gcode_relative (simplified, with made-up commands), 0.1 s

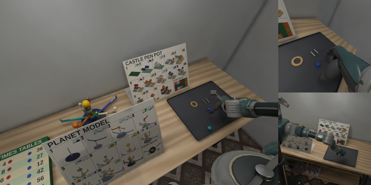R 341 -610 54, 24 6 -97, 40 -92 4, 48, tips 15 2 124, 15 87 123, 6 44 74, -10 40 66, -22 39 59. Base. Head -24 50. Camera 121 -38 707, 59 -26 -77, -41 -91 0

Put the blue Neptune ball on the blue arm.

G91 G1 X0.5 Y-0.4 Z-0.8 A0.0 B0.0 C0.0 S32.1
M100 (thumb) 1.0 5.4 -9.5
M100 (index) 1.0 -1.2 -1.3
